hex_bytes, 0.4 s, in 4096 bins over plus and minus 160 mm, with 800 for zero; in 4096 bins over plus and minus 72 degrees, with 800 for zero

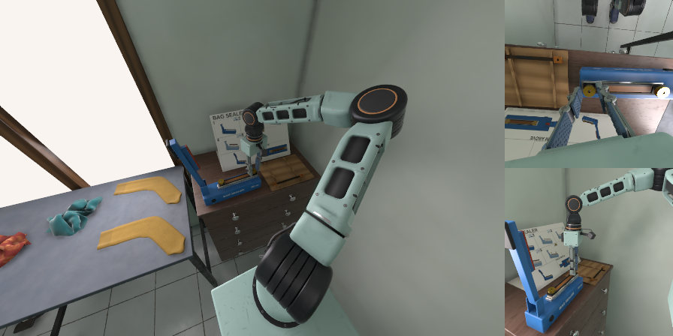R 7 573 544, 0 100 1, -76 1 -65, 34. Base. Camera 687, 0 72 69, 100 0 0

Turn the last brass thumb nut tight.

7FC8057FB7FD8002E8C1B800800800
